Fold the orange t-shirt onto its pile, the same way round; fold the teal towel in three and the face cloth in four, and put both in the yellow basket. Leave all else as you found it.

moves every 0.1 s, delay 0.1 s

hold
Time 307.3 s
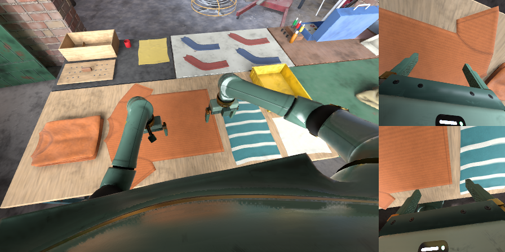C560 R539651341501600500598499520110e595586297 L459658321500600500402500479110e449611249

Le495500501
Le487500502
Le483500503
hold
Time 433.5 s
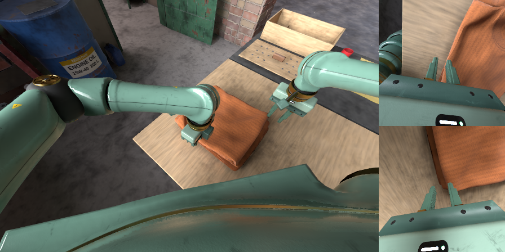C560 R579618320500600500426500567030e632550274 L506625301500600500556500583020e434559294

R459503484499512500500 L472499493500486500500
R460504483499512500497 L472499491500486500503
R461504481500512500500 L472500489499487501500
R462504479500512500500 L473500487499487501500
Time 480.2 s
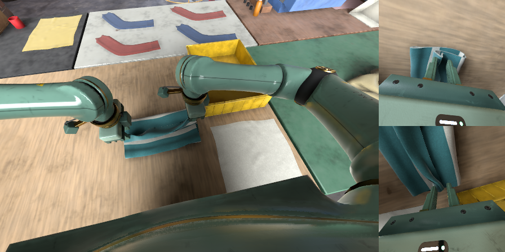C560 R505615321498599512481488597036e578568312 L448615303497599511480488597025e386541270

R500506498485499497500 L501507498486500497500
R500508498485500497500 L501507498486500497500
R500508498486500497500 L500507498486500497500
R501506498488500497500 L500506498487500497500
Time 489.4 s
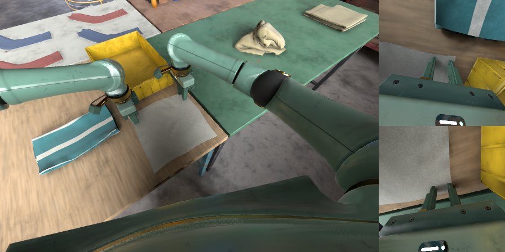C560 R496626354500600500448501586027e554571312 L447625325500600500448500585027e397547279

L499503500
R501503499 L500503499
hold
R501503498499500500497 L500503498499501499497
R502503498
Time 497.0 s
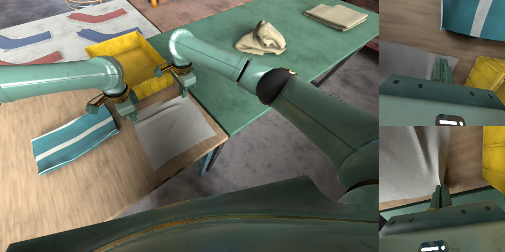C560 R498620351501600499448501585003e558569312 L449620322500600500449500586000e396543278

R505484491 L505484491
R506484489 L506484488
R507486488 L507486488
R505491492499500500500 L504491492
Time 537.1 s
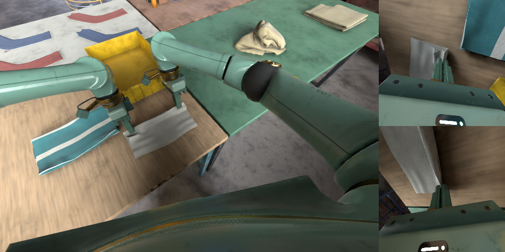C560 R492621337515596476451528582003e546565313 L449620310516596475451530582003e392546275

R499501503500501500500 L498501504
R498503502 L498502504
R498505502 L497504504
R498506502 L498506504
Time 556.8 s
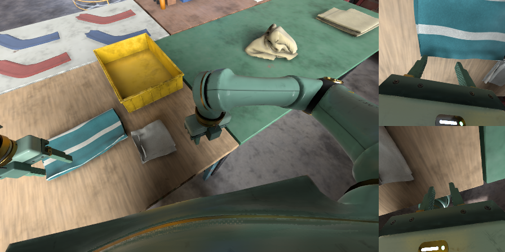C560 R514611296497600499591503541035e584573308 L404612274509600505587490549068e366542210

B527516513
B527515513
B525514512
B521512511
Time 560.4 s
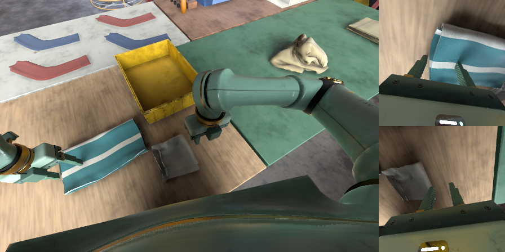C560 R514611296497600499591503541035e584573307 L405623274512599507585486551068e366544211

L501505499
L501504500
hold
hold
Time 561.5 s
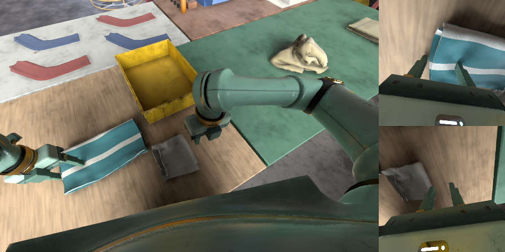C560 R514611296497600499591503541035e584573308 L405624274511599507585487551068e366545211

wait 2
L501503500499499499500
L503503501500499498500
L504502501501500498494
L505502501
L506502502501500497492
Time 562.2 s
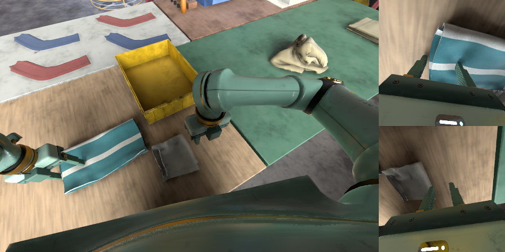C560 R514611296497600499591503541035e585573308 L406624275512599507584486552063e366545212

L505501503501500497500
L504501502501500497492
L505502503502500497500
L504501502502500497495
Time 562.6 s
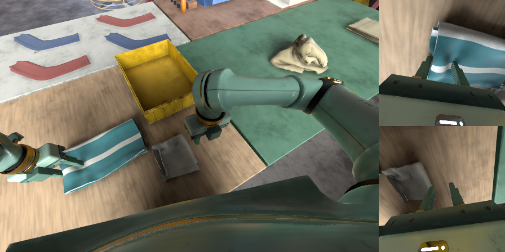C560 R514611296497600499591503541035e584573308 L407624275515599508584483552049e366545212

L505501503502500496500
L505501502502500496493
L505502503502500496500
L504501502502501496494
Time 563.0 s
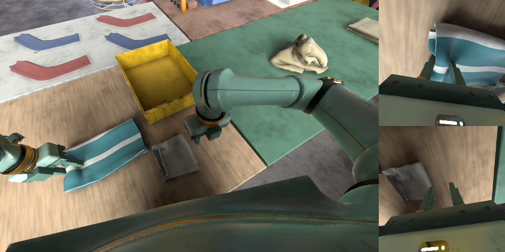C560 R514611296497600499591503541035e584573308 L408624276519598511583478552037e366544211

L505501502503501495500
L503501502503500496495
L503502501
hold
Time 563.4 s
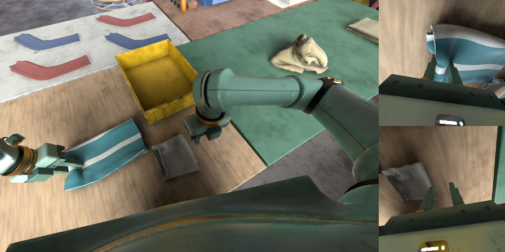C560 R514611296497600499591503541035e584573308 L410624277524596514582472550027e366544210

hold
L501502501500500499490
L501502501500500499490
L500501500500500500490
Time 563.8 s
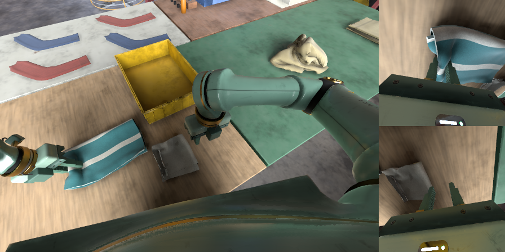C560 R514611296497600499591503541035e584573308 L410624277524596514582472550019e366544210

L500501500500500500490
L500502500500500500493
L500502500500500500493
L500502500500500500493
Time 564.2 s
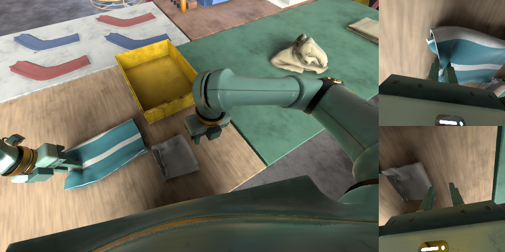C560 R514611296497600499591503541035e584573308 L410624277525596515582471550013e366544210

hold
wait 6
L501499500
L502495501500500500500
L504490503501500499500
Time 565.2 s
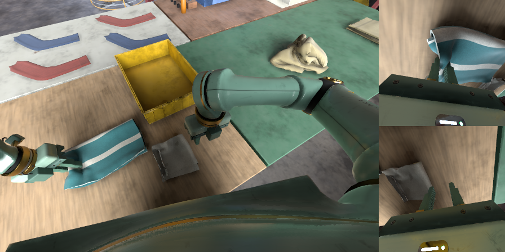C560 R514611296497600499591503541035e584573307 L410623277525596515581471550012e366544209

L505484504501500498500
L506479505502500497500
L508476506502501497500
L509474507502501496500
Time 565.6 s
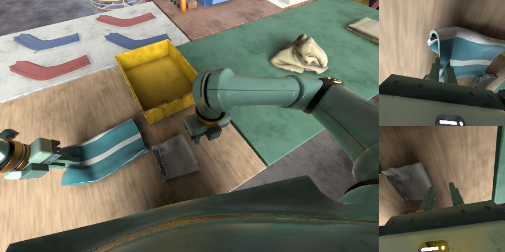C560 R514611296497600499591503541035e584573308 L413614280529594517581467549012e366542209

L509472507502500496500
L510472508503500495500
L510472509503500495500
L511473509503500495500
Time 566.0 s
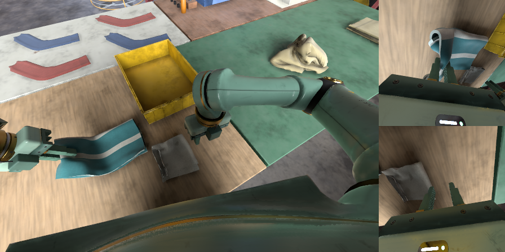C560 R514611296497600499591503541035e584573308 L417604283534592520579461548011e366540208

L512473509503500496500
L513473510503500496500
L513473510503500495500
L512473510503500495500
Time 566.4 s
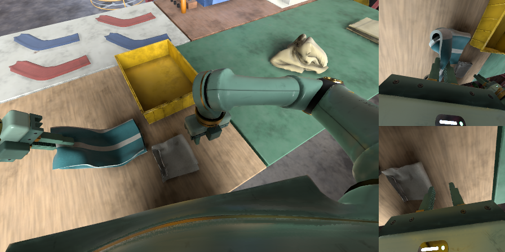C560 R514611296497600499591503541035e584573307 L422593286539589524576455546011e366540210

L512473510503500495500
L512473511503499495500
L512473511503498495500
L512473511503497496500
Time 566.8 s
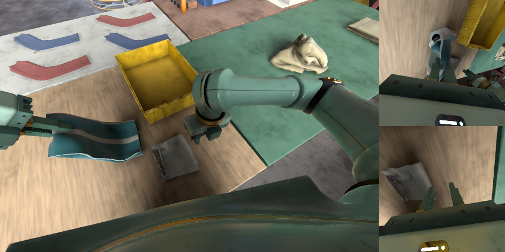C560 R514611296497600499591503541035e584573307 L426582291544585528572448545011e365540214

L512473511503495496500
L512473511503494495500
L511473512503495495500
L510474512503495496500
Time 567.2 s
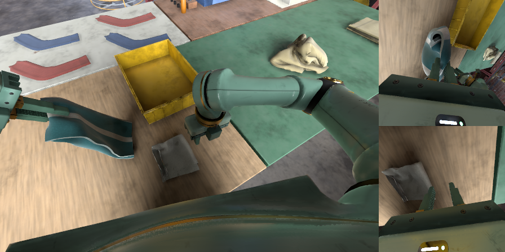C560 R514611296497600499591503541035e584573307 L431571296546582534566442548011e366541219

L510475512503495496500
L510477510503495496500
L509478509502495497500e501494512
L508481509502496497500e500495509
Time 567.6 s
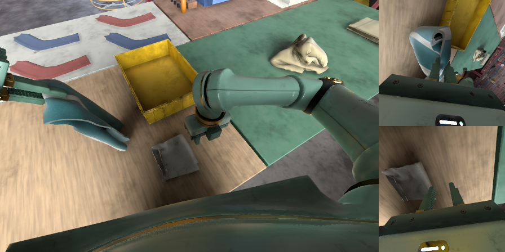C560 R514611296497600499591503541035e584573307 L435561300547578540560438550011e366540224

L507484508502496497500
L505488505502497498500
L503491503
L502496501501499499500
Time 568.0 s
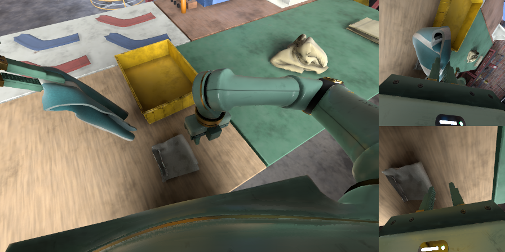C560 R514611296497600499591503541035e584573307 L437556303548576544556435551011e366539228

hold
L500499500
hold
hold
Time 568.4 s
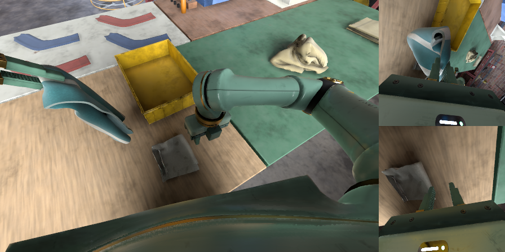C560 R514611296497600499591503541035e584573307 L437556303548576544556435551011e366539228

hold
hold
hold
hold
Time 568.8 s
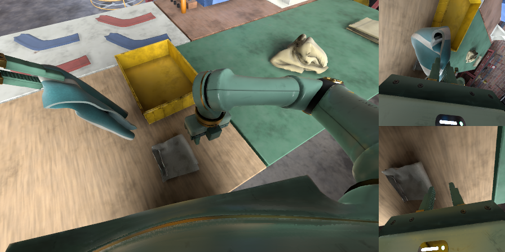C560 R514611296497600499591503541035e584573307 L437556303548576544556435551011e366539228

hold
hold
hold
hold
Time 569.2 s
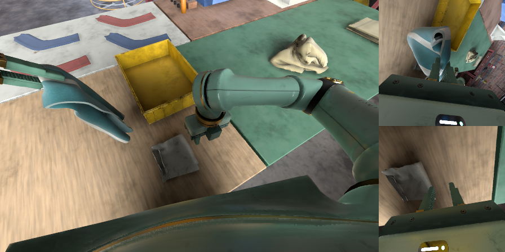C560 R514611296497600499591503541035e584573307 L437556303548576544556435551011e366539228

hold
hold
hold
hold
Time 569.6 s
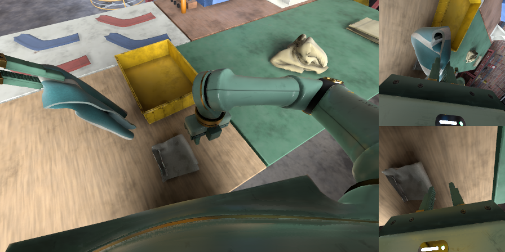C560 R514611296497600499591503541035e584573307 L437556303548576544556435551011e366539228

hold
hold
hold
hold
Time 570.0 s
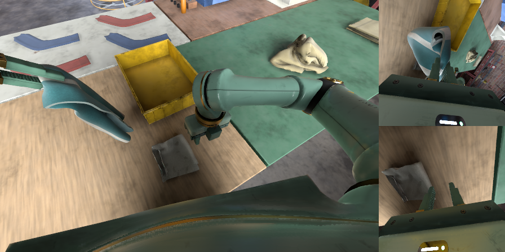C560 R514611296497600499591503541035e584573307 L437556303548576544556435551011e366539228

hold
hold
hold
hold
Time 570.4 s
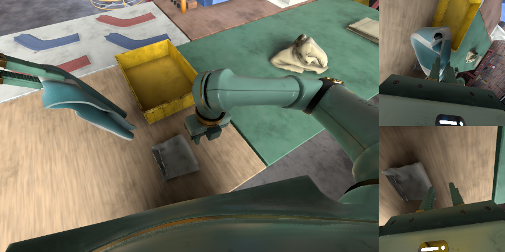C560 R514611296497600499591503541035e584573307 L437556303548576544556435551011e366539228

hold
hold
hold
hold
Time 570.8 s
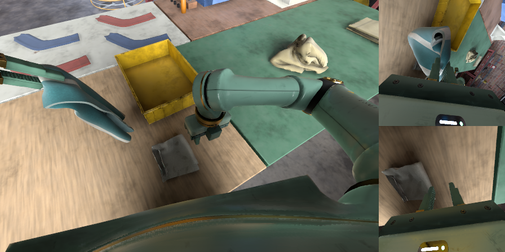C560 R514611296497600499591503541035e584573307 L437556303548576544556435551011e366539228

hold
hold
L501498500500499499500
L501496502500498499500
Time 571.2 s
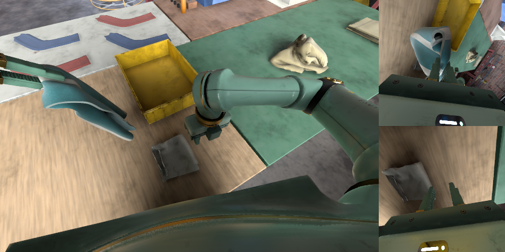C560 R514611296497600499591503541035e584573307 L437556303548576545555434551011e366539228

L502493504501496499500
L502491506501495499500
L503489508501494499500
L503488510501493499500
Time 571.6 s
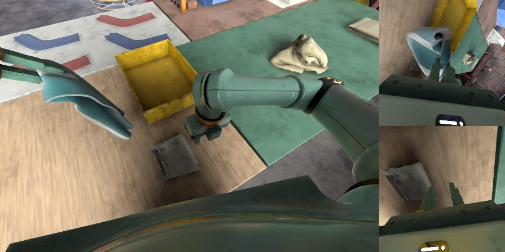C560 R514611296497600499591503541035e584573307 L438552306546575548551434554011e367538231

L504487512502492499500
L504486513502491499500
L504485515502490499500
L505485517502490499500
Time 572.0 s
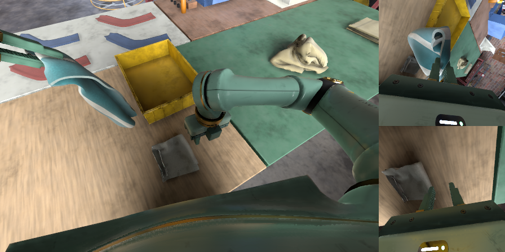C560 R514611296497600499591503541035e584573307 L439547311540573555544432558011e368536237

L506486518502490498500
L505488519502489498500
L505490519502489498500
L506491520502489499500
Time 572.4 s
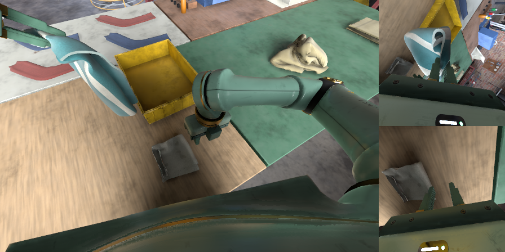C560 R514611296497600499591503541035e584573307 L442542319533571562533430563011e371534246

L506493521502489499500
L506495522502489499500
L506496523502489499500
L507496524502489500500
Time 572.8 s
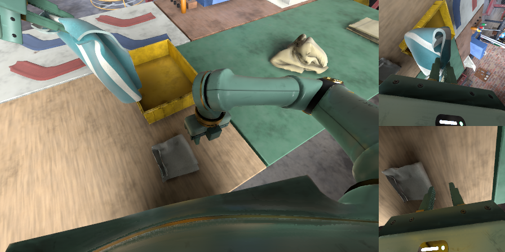C560 R514611296497600499591503541035e584573307 L444540329524569568523428565011e376531255

L507497526501489500500
L507497527501489500500
L507497528502489500500
L507497529502489500500
